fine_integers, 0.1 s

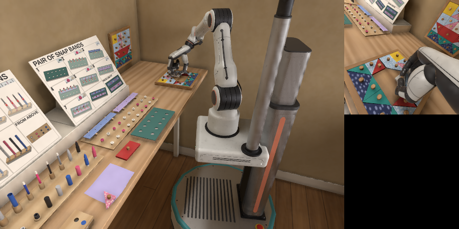R 330 -427 28, -3 26 -96, 96 29 5, 0, tips 24 51 155, 26 80 157, 9 62 99, -14 58 88, -31 57 79. Base. Camera 192 991 640, 10 -84 -54, -99 -12 0
32997,-42732,2836,-17438,-23709,-2892,0,2447,5129,15459,2565,8050,15735,908,6204,9852,-1444,5783,8776,-3055,5687,7934,0,0,0

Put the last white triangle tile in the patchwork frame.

33111,-42739,2248,-17443,-23715,-2886,0,2468,5352,15373,2570,7829,15592,899,6202,9839,-1466,5806,8741,-2967,5665,8003,2,-5,0
